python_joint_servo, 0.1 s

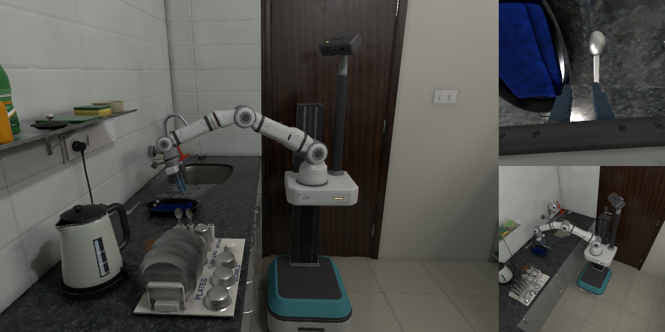R joints 73 56 56 6 84 15, 272 -616 911, 3 29 -96, -100 1 -3, 26. Torso joints 468. Base. Camera 1587 -224 1419, -96 -6 -29, -6 100 -2
arm.servo_j([1.278, 0.982, 0.972, 0.112, 1.462, 0.267])
arm.gripper.move(0.026)
torso.move(0.468)
base.move(0.000, 0.000, 0.000)

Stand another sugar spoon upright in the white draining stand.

arm.servo_j([1.305, 1.031, 0.894, 0.088, 1.539, 0.255])
